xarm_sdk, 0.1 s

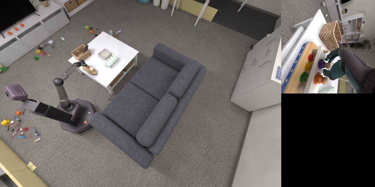R 709 25 592, 43 -37 -82, 62 78 -3, 29, tips 15 25 124, 24 70 126, 6 69 125, -10 40 59, -22 40 54. Base. Camera -170 -1025 2080, 39 7 -92, 25 -97 3
arm.set_servo_cartesian([709.0, 24.9, 591.7, -177.9, 34.7, 142.8])
arm.set_gripper_position(259)
arm.move_thumb(15.2, 25.0, 124.1)
arm.move_index(23.7, 69.7, 125.6)
arm.move_middle(6.3, 68.9, 125.3)
arm.move_ring(-9.8, 40.3, 59.0)
arm.move_little(-21.6, 40.0, 54.3)
base.move(0.0, 0.0, 0.0)

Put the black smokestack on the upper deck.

arm.set_servo_cartesian([708.3, 25.6, 595.8, -177.9, 34.7, 142.8])
arm.set_gripper_position(317)
arm.move_thumb(15.2, 19.1, 124.1)
arm.move_index(23.7, 74.7, 125.6)
arm.move_middle(6.3, 74.9, 125.3)
arm.move_ring(-9.8, 41.3, 64.0)
arm.move_little(-21.6, 39.0, 58.2)
base.move(-0.2, 0.0, 0.0)
